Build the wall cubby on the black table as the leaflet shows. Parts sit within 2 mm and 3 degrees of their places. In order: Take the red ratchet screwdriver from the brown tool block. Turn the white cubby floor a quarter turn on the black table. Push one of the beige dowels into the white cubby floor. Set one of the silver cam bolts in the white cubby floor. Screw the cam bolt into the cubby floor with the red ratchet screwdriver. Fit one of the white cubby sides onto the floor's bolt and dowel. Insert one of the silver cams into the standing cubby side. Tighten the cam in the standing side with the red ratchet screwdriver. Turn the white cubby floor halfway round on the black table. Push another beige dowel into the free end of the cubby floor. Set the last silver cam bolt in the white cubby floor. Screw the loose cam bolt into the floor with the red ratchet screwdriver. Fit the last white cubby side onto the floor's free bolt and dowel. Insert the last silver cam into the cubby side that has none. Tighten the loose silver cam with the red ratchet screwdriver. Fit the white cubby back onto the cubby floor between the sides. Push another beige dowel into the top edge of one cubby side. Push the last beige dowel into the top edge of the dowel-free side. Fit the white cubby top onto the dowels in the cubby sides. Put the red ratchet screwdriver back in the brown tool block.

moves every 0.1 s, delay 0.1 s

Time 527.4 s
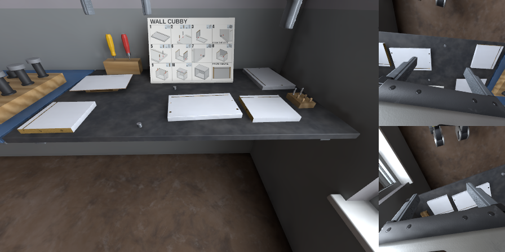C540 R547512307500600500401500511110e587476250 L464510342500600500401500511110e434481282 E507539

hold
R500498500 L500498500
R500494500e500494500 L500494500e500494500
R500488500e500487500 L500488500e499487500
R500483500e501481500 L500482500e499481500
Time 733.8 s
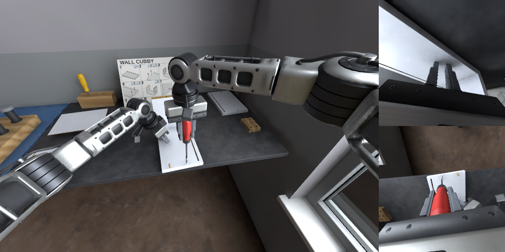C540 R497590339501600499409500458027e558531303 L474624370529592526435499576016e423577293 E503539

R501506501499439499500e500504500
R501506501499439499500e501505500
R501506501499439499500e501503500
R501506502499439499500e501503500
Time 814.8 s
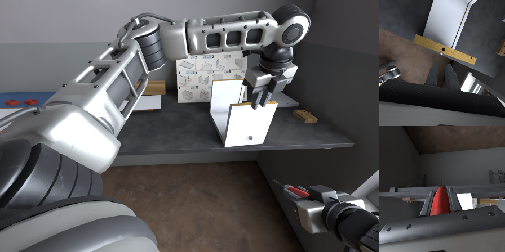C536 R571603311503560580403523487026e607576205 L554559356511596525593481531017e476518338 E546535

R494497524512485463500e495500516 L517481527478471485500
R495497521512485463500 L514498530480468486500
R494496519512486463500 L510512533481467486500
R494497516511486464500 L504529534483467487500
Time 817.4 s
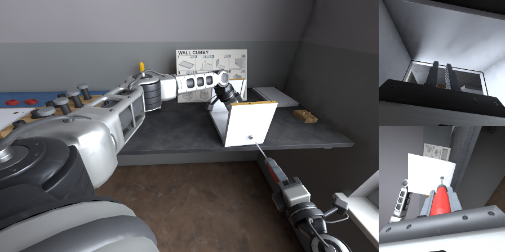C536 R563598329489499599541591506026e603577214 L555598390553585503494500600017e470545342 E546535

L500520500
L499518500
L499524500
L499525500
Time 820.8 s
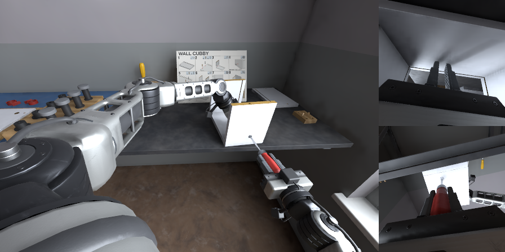C536 R562599339486501599401502486026e585597215 L555604392556583507491497600015e469549343 E546535

R498501509492500550500
R498501509494500540500
R498501509495500535500
R498501509495499534500
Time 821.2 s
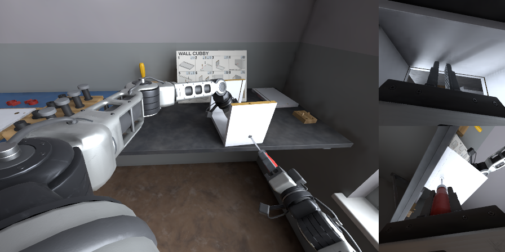C536 R562599339485500599433427490026e583599215 L555604392556583507491497600015e469549343 E546535

R498501509495499534500
R498501510495500534500
R498501510495500534500
R498501510495500534500
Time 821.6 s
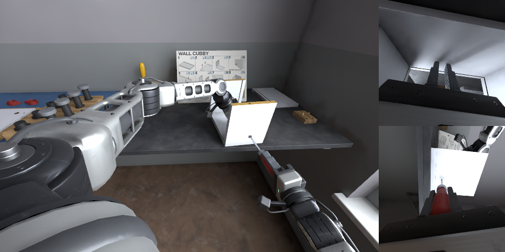C536 R562599340484499599475403495026e582600214 L555604392556583507491497600015e469549343 E546535

R498501510495500534500
R498501510495500534500
R499500510495499534500
R498500510495499534500
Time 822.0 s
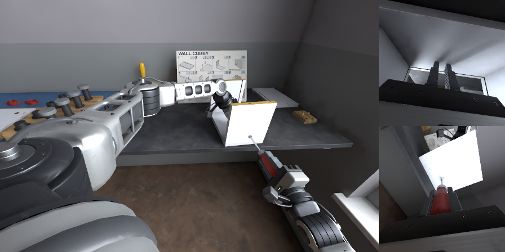C536 R562599340485499599522402502027e580601214 L555604392556583507491497600015e469549343 E546535

R500502503500500493500 L501503502499500500500
hold
L501504502500500500500
R500502496503500476500
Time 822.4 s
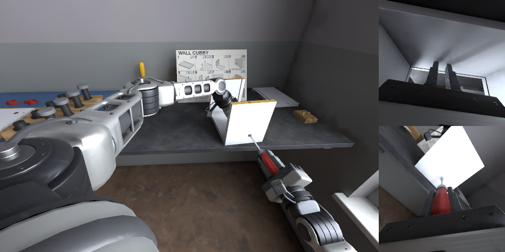C536 R562599340485498599547412506027e579600214 L555603392556582507491497600017e469549342 E546535

R500502495503500476500
R500502495 L500502499
R501501491 L500498501
R503501483 L500492503
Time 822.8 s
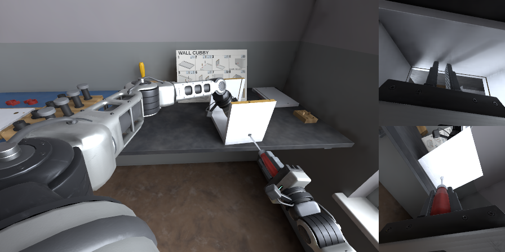C536 R562599339485499599527404503027e580601213 L555603392556582507491497600017e469549342 E546535

R503500478500499500500 L500486505
R502499479 L499484506
R501501487 L499480505
R501500496 L499475503
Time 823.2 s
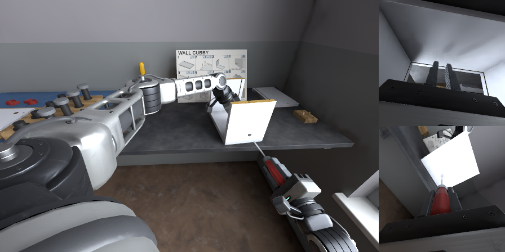C536 R563599332484499599527404504027e582602205 L555599393556583507492497600017e470548342 E546535

L499472501
L499475500
L499485500
L500495500
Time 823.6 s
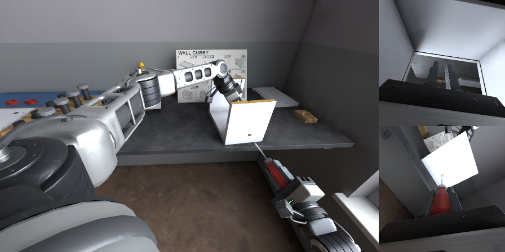C536 R564599330484499599527404504027e583602204 L554588394556583507492497600017e470543342 E546535

hold
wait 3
R500501500 L500501500
L500502500
hold
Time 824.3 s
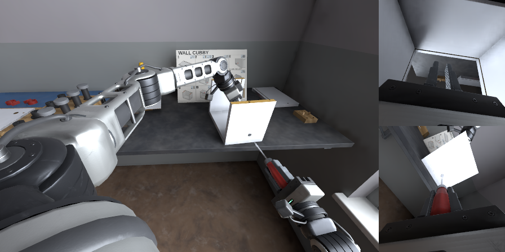C536 R564599330484499599527404504027e583602204 L554586394556583507492497600017e470543342 E546535

hold
R501500498501501499500 L499500501500499502500
R505496486507505497500 L497502505503496512500
R511490472515509497500 L491504511506493522503e530481496
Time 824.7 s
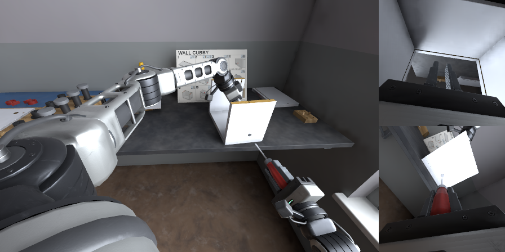C536 R564600329484499599527404503027e582602204 L554587394555583507491497600017e470543342 E546535

R520484457521513507500 L474503517508492529500
R527478446526516518500 L454501523510492531500
R532476440529516521500 L441499524511494527500
R536477439529516519500e456507470 L436499523511496521500
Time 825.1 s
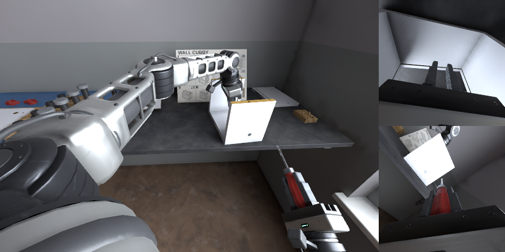C536 R570594316499476597531408478027e566611188 L546588400524595518485485598020e480535341 E546535

R537477438529514516500e465503477 L434500521510497516500
R536479437529513514500e473501482 L434500519510498512500
R536480436529513511500 L434499517510499509500
R535481436529512509500 L434499515510500506500
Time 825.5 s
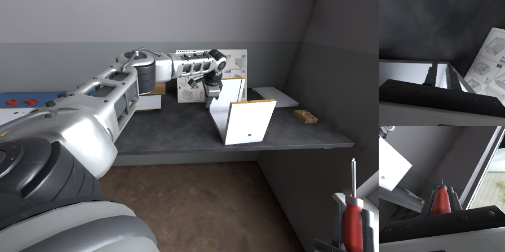C536 R587584287532440574543440433027e551613177 L516588410493593535486464592020e466533342 E546535

R535483435528511507500 L433500513511500504500e442501492
R534485434528510506500 L432499512511500503500e442502487
R533486433528509505500 L432499509511501502500
R532488432527508503500 L432500508511501500500
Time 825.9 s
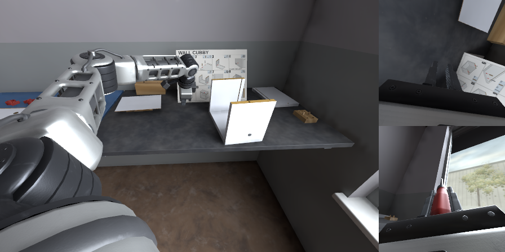C536 R602577259549422539535477409027e547612172 L487587415486586550489449585020e442533339 E546535

R530490431527508502500 L432501505512500499500
R528492430528507501500 L432500503512499498500
R526494429528507500500e497500500 L432500501512499498500
R524495429528507500500 L434501499512500497500
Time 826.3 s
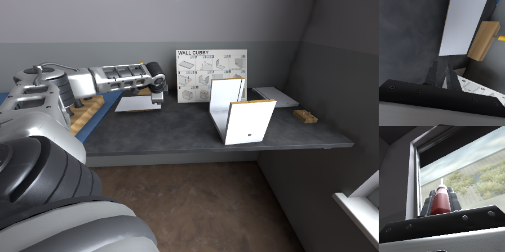C536 R615573230555416501524514404027e547611169 L458587417487576564489435575020e418539327 E546535

R521498428529507499500 L444501497510500497500
R517500430529507498500 L457501496507499498500e477513471
R513502441524507498500 L477501498504499499500
R508502457519506499500 L492501500
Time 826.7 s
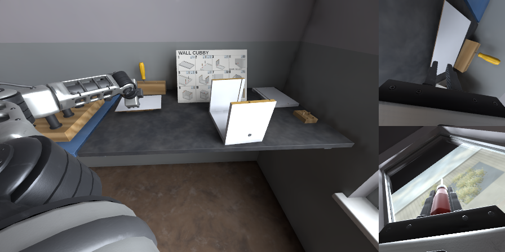C536 R624571200551423463515551415027e546611169 L434588416490566574486425565020e404545313 E546535

R504502477511503499500
hold
hold
hold
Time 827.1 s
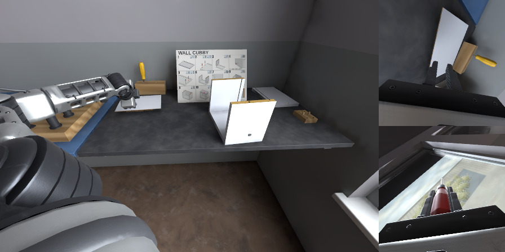C536 R626572189548430447511565425027e546612170 L432588415490565575486424564020e403546311 E546535

hold
hold
R501499500
hold
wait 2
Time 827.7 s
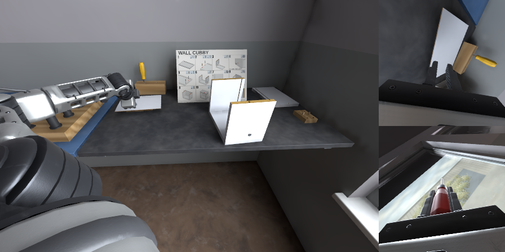C536 R626572189548430447512565425027e546612170 L432588415489566575486425564020e403546311 E546535

L501503499499501502500
L503506498498502503500
L503505499498502503500
L501502500
hold
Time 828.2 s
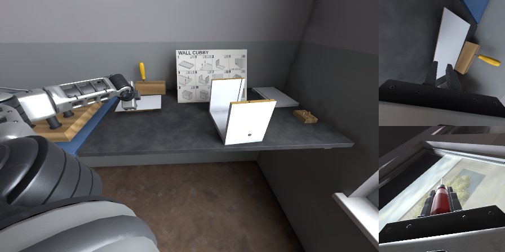C536 R626572189548430447512565425027e546612170 L433589415489567574489425566020e404545312 E546535

hold
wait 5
L499512501507500501500
L498524503514500502500
L497531503518500502500
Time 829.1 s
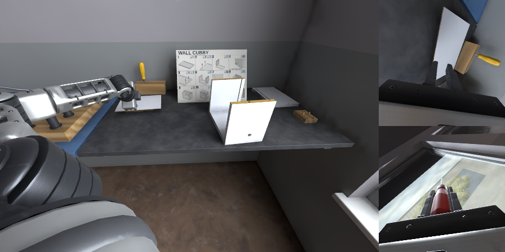C536 R626572189548430447512565425027e546612170 L433590415489566574490425565020e403545312 E546535

L498530504518500502500
L499521511513501501500e511495515
L498510520507501500500e516491520
L498504522
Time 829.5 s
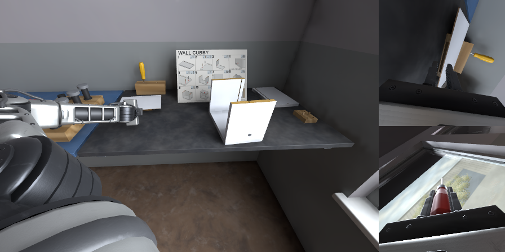C536 R626572189548430447512565425027e546612170 L432602417487546588493411545020e406545315 E546535

L497501520
L497500517
L498500514
L499500508
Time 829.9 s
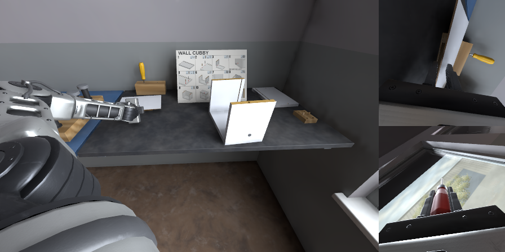C536 R626572189548430447512565425027e546612170 L431604427487542590493409542020e412543321 E546535

L500499503
L499497500
L500494500
hold
